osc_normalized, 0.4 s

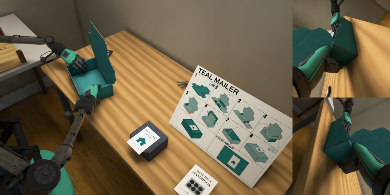R 523 -63 22, 53 21 -82, 16 92 34, 5, tips 12 38 122, 20 56 123, 4 59 124, -13 64 121, -28 72 109. L 544 187 20, 48 -28 -83, -4 94 -33, 3, tips 8 -44 122, 21 -60 123, 5 -66 124, -13 -71 122, -29 -83 109. Base. Camera 277 -841 848, 40 56 -73, 82 -57 0

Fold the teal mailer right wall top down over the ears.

[-0.001, 0.001, -0.049, -0.031, 0.012, -0.021, 0.99, -0.007, -0.039, 0.022, 0.000, 0.019, 0.004, 0.000, 0.014, 0.005, 0.000, 0.000, 0.000, 0.000, 0.000, 0.000, 0.000, 0.000, 0.000, 0.000, 0.000, 0.000, 1.00, 0.000, 0.000, 0.000, 0.000, 0.000, 0.000, 0.000, 0.000, 0.000, 0.000, 0.000, 0.000, 0.000, 0.000, 0.000, 0.000, 0.000, 0.000]
